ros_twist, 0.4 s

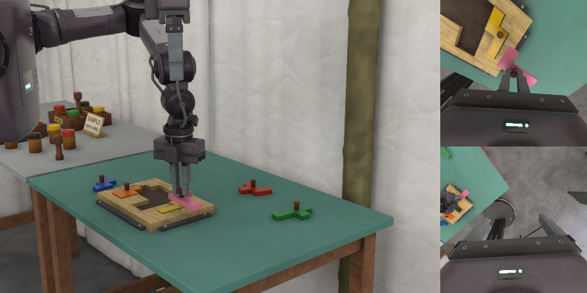R 432 -276 431, 0 0 -100, 0 -100 0, 110. L 436 69 96, 0 0 -100, 88 -48 0, 14. Base. Camera 419 -1254 573, 8 96 -27, 100 -9 -2

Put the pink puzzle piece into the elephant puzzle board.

right_twist: {linear: {x: 0.000, y: 0.001, z: 0.000}, angular: {x: 0.00, y: 0.00, z: 0.00}}
right_gripper: {position: 0.110}
left_twist: {linear: {x: -0.068, y: 0.092, z: 0.001}, angular: {x: 0.01, y: -0.01, z: 1.53}}
left_gripper: {position: 0.000}
cmd_vel: {linear: {x: 0.000, y: 0.000}, angular: {z: 0.000}}
